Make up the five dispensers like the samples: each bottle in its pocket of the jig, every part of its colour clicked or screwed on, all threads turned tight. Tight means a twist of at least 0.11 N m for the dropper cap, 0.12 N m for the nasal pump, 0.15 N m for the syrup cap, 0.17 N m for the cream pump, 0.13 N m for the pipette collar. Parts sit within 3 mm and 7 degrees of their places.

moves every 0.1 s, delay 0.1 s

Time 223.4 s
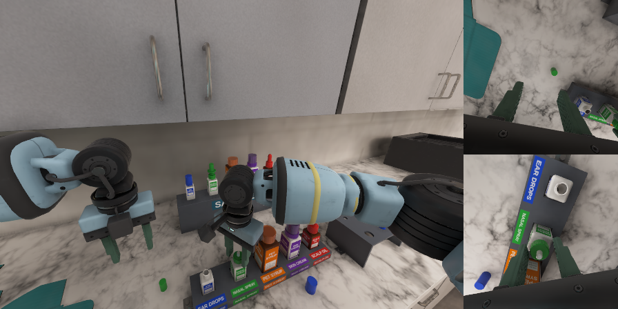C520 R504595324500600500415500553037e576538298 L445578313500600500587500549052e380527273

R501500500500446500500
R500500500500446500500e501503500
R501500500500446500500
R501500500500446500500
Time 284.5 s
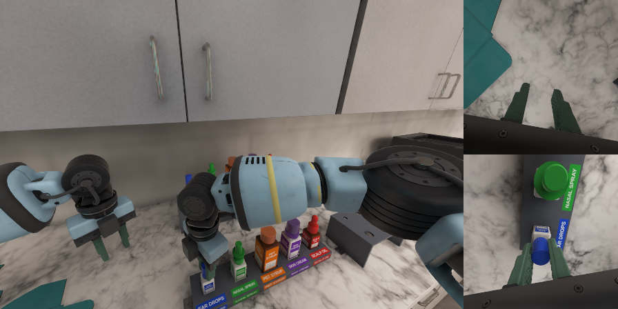C520 R485595317499600500557501418023e558526296 L426589322500600500562500578034e372547269

R502503500500531499500
hold
R502503500500502499500
hold
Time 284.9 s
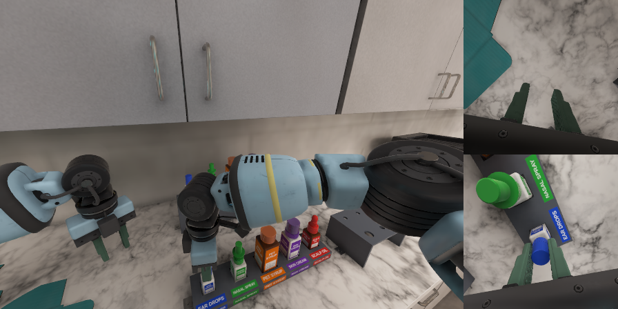C520 R485595317499600500514500401023e557524296 L426590322500600500562500578034e372547269

hold
R502503500500500499512
hold
hold
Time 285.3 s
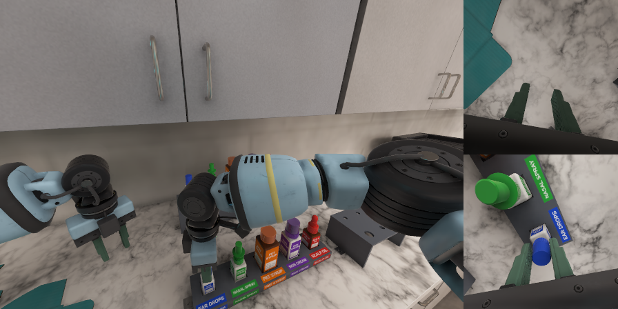C520 R485596317499600500513500401033e557524296 L426590322500600500562500578034e372547269

hold
R500499500500496499500
R500499500500477500500e501500500
R500500501499457500500
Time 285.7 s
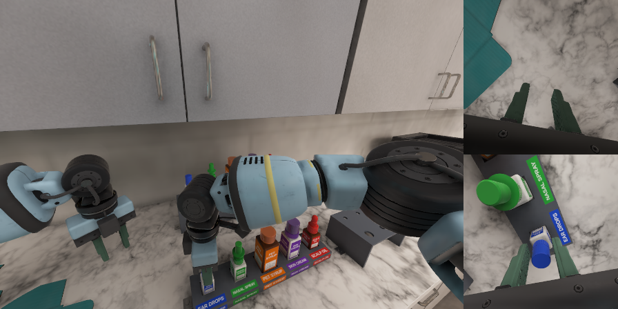C520 R486596317500600500527500404035e557525296 L426589322500600500562500578034e372547269

R500500501499448500500
R499500501500446500500e502510503
R499499501500446500500
R499500500500445500500e501508502
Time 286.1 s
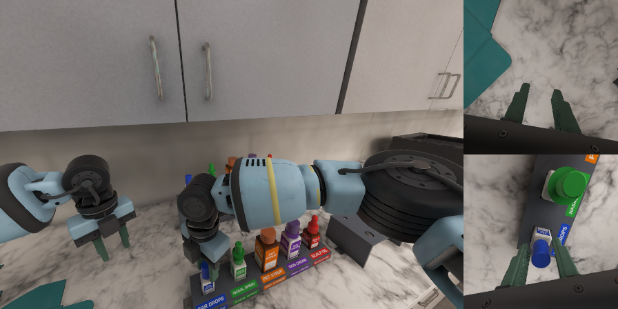C520 R485596317500600500582500442035e558528297 L426590322500600500562500578034e372547269

R499500500499445500500
R499500500499446500500
R499501500500446500500e501508502
R499500500500446501500
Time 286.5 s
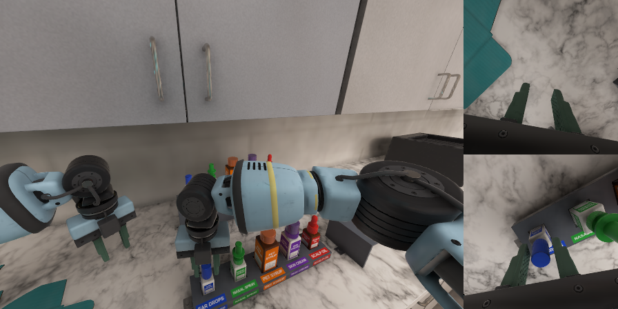C520 R485596317500600500596500529035e558533298 L426590322500600500562500578034e372547269

R499500500500446500500e500505501
R499499500500446500500
R499500499500445500500
R500501499499445500500e500505501
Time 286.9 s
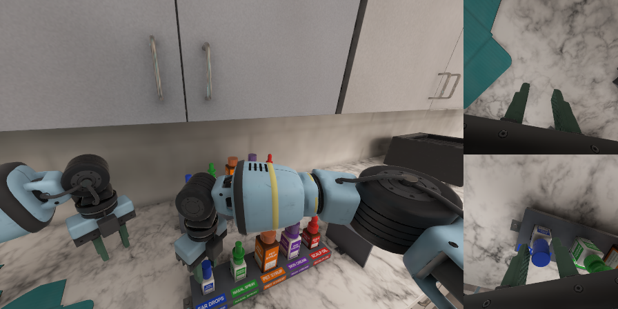C520 R485596317500600500554500584035e559535298 L426589322500600500562500578034e372547269

R500500500500446500500
R500499500500446500500
R500500499500446500500e500505501
R500500499500446500500
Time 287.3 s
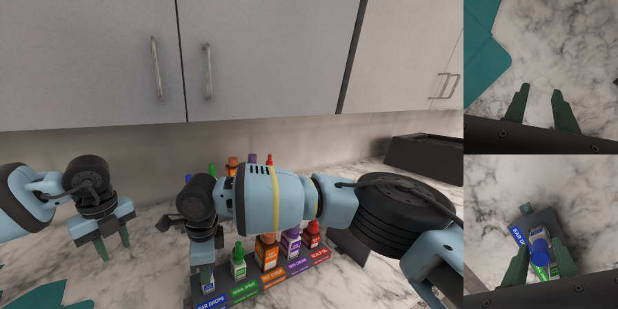C520 R485596317500600500467500594035e559538299 L426590322500600500562500578034e372547269

R500500499500446500500
R500500499500445500500e499505501
R501500500500445500500
R501500500500446500500e502501500
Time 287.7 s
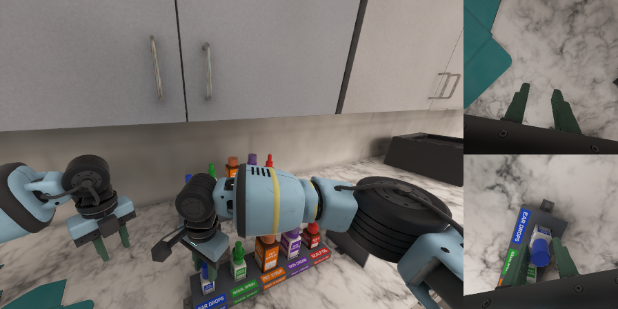C520 R485596317500600500409500541035e559540299 L426590322500600500562500578034e372547269

R501500500500446500500
R500499500500446500500
R500500499500446500500e499505501
R500500500500446500500
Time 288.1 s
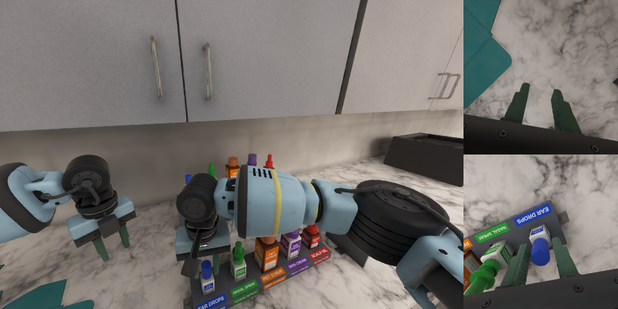C520 R485596317500600500404500473035e560541299 L426590322500600500562500578034e372547269

R501500501500445500500e501502500
R501500501500449500500
R500500500500468500500
hold
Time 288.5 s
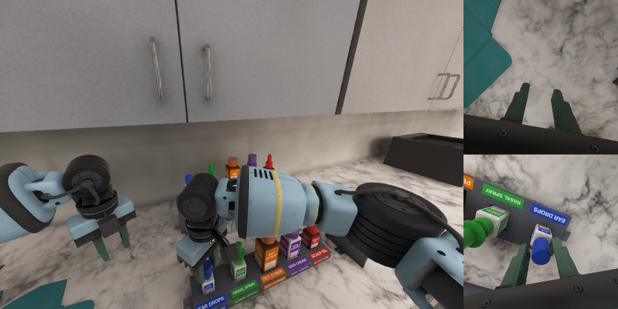C520 R485596317500600500448500414035e560543300 L426590322500600500562500578034e372547269

R500500500500498500500
hold
hold
R500500500500501500485
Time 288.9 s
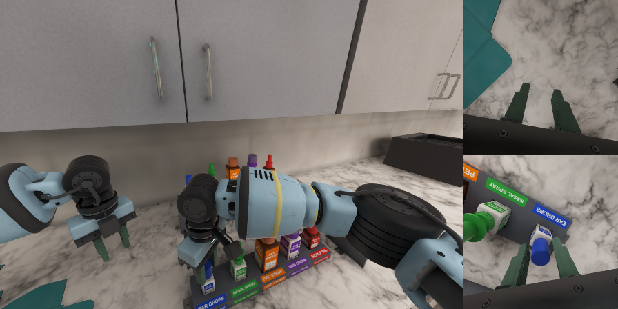C520 R485596317500600500452500412035e560543300 L426590322500600500562500578034e372547269

hold
R500500500500500500500
hold
R500500500500504500500
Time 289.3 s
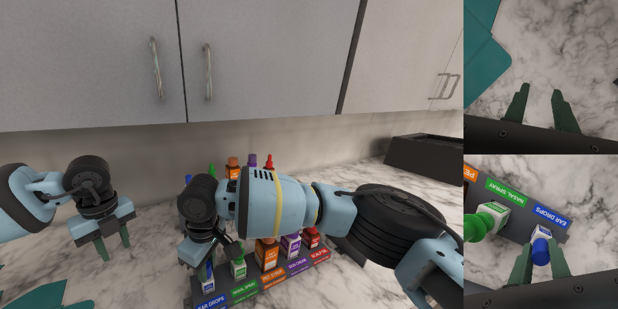C520 R485596317500600500452500412023e560543300 L426590322500600500562500578034e372547269

R500500500500522500495
R500500500500542500500e498495500
R500500500500552500500
R500501500500554500500
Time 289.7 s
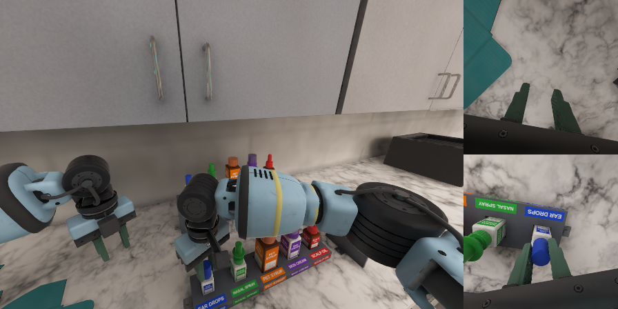C520 R485596317500600500415500448023e560542300 L426590322500600500562500578034e372547269

R499501500500554500500e499494499
R499501500500555499500
R499501500500555499500
R499501500500554500500
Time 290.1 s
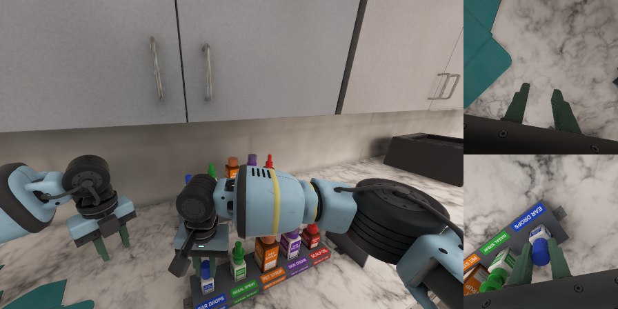C520 R485596317500600500401500516023e559541299 L426590322500600500562500578034e372547269

R500501500500554500500e499496500
R500501501500555500500
R500501501500555500500
R500501501500554500500e499494499
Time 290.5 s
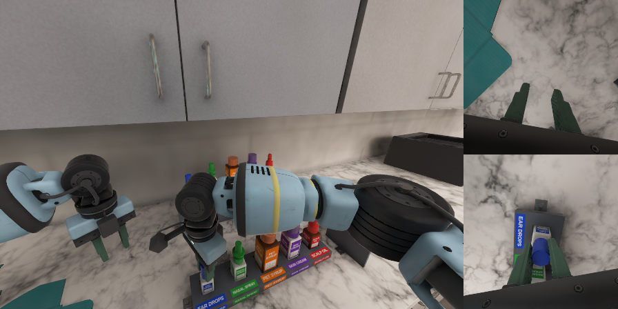C520 R485596317500600500443500582023e559539299 L426589322500600500562500578034e372547269

R500501501500554500500
R500501501501554499500
R500501501501554499500e498495499
R501501501500555500500
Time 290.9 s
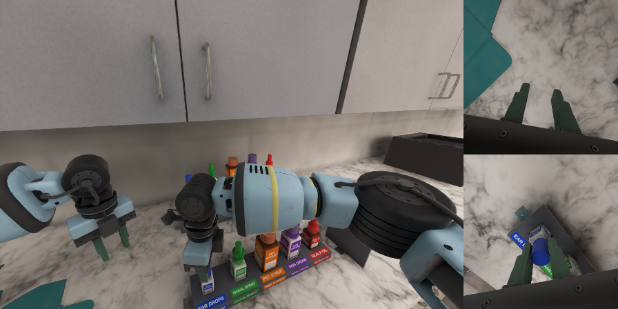C520 R485596317500600500520500598023e559537299 L426589322500600500562500578034e372547269

R501501501500555500500e500491498
R501502501500554500500
R501502501501554499500
R502502501501555499500e499494499
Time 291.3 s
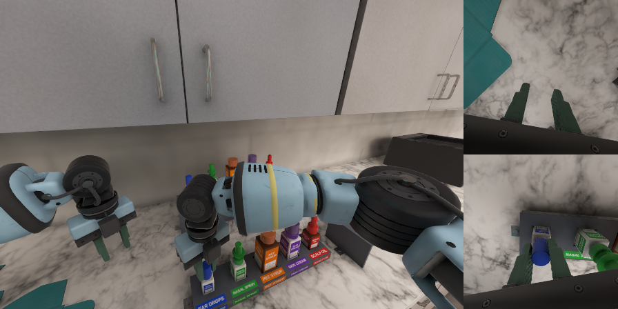C520 R485597318500600500589500545023e559534299 L426590322500600500562500578034e372548270

R502502501500555500500
R502502501500554500500e500491498
R502502500500554499500
R502502500500554499500
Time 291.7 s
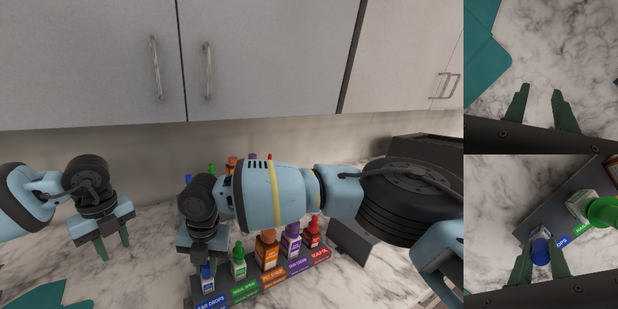C520 R485596317499600500597501476023e559531298 L426589322500600500562500578034e372547269

R502502500501554499500
R502502500500555499500e497488496
R502502500500555499500
R502502500500551499500
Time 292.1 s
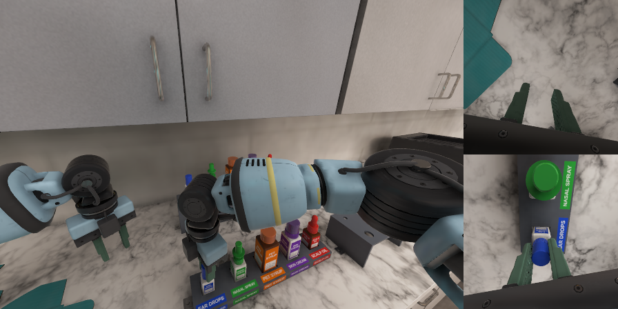C520 R485596317499600500550500413023e558528297 L426590322500600500562500578034e372547269

R502502500500532499500
hold
hold
R501502500500500499500
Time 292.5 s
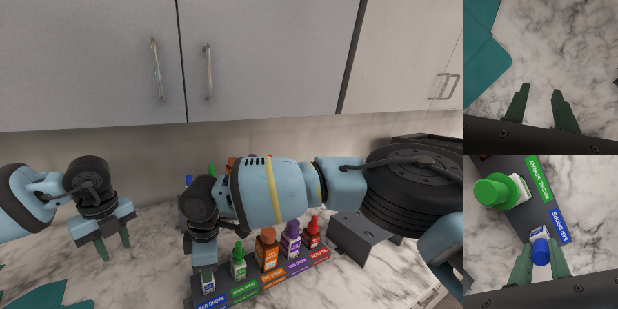C520 R485597317499600500513500401023e558526296 L426590322500600500562500578034e372547269

hold
hold
R501502500500499499512
hold
hold
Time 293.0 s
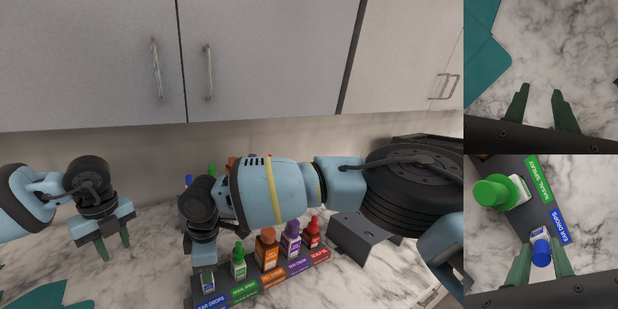C520 R486597317500600500513500401035e557525296 L426590322500600500562500578034e372547269

R500500500
R500500500500496500500
R500500500500478500500
R500499501500457500500e501506502
